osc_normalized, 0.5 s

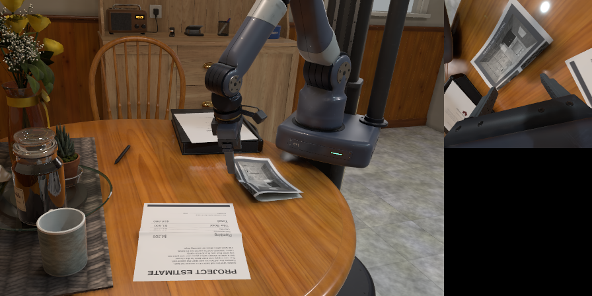R 382 -142 81, -29 8 -96, 93 28 -25, 93. Camera 1298 229 517, -84 -38 -39, -43 90 6

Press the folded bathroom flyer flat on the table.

[-0.041, 0.053, -0.050, -0.004, -0.285, 0.504, -0.89]
